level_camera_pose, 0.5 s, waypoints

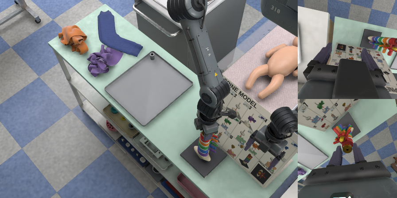R 136 1240 588, 0 100 0, 26 0 -97, 35. L 319 1212 474, -21 96 -20, -68 0 73, 94. Base. Camera 1504, -6 85 52, 100 7 0
R534810397500600500526500403035 L580803369479596480432500573094 B500500500

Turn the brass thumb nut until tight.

R534810397501600500526500404016
